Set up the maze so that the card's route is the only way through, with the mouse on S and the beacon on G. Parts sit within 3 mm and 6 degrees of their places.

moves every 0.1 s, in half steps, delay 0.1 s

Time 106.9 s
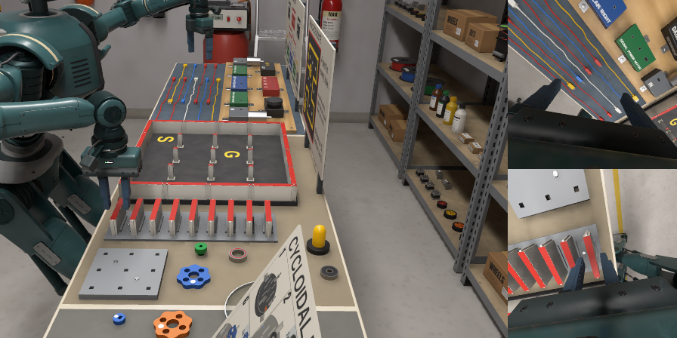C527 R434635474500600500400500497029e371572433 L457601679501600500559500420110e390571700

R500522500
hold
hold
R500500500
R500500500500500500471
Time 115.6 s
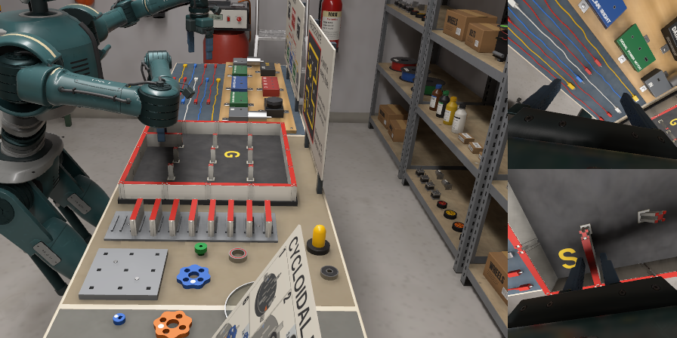C527 R440634576501600500503500400029e453583501 L457601679501600500559500420110e390571700

R503456469500516500500
R507472444498528501500
R511488426498534501500
R510496419500536500500
R509500420500536500500
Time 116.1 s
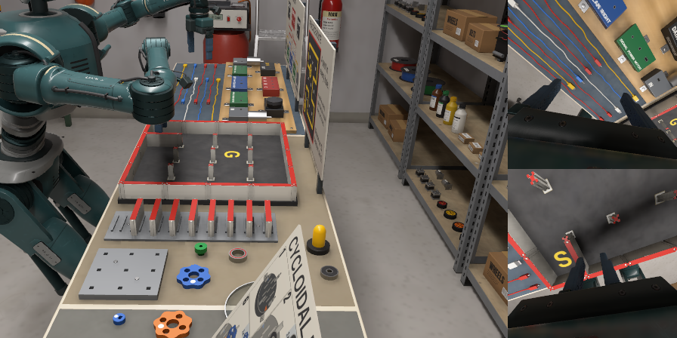C527 R442625562501600500481500402029e450580485 L457601679501600500559499420110e390571700

R509500420500536500500
R509500420500536500500
R507502421498536501500
R506502419498536501500
R506500419500536500500
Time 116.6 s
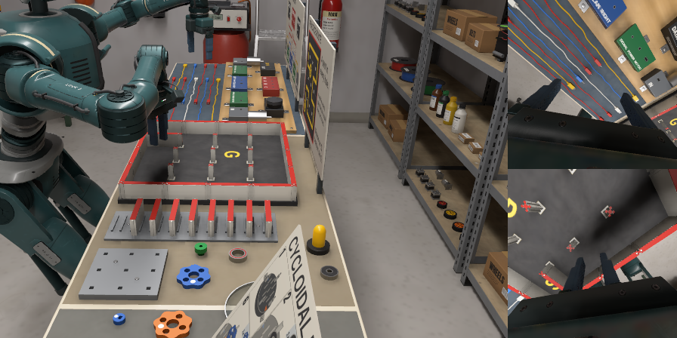C527 R444626540501600500449500414029e438580462 L457601679501600500559499420110e390571701

R505500421500536500500
R502500420498536501500
R502500420498536501500
R502500420500536500500
R502500420500536500500
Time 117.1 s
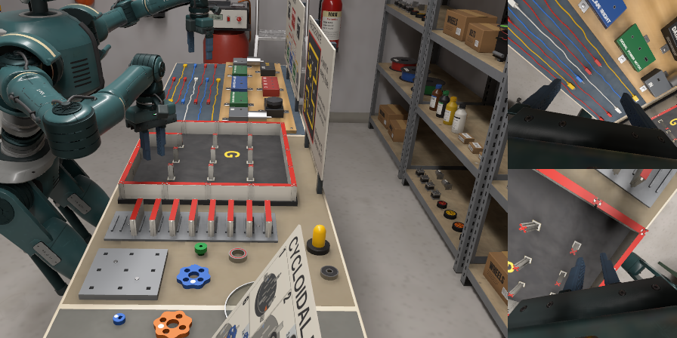C527 R445626518501600500423501437029e419579445 L457601679501600500559499420110e390571701

R500500419500536500500
R499500422500536500500
R498500420500538500500
R498500420498536501500
R498500420498536501500
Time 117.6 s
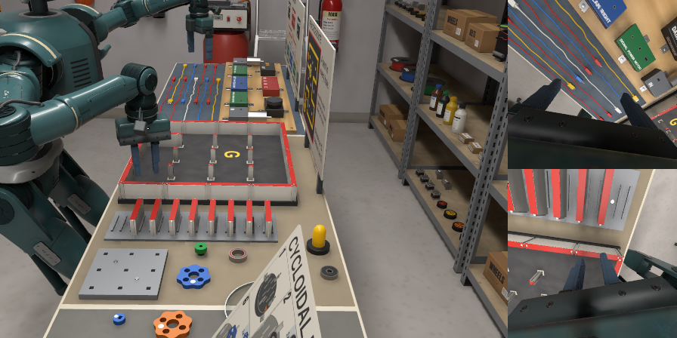C527 R444626495501600500405501468029e396577435 L457601679501600500559499420110e390571701

R498502420500536500500
R497506422500536500500
R495512436500528500500
R498520460
R501522478498504501500
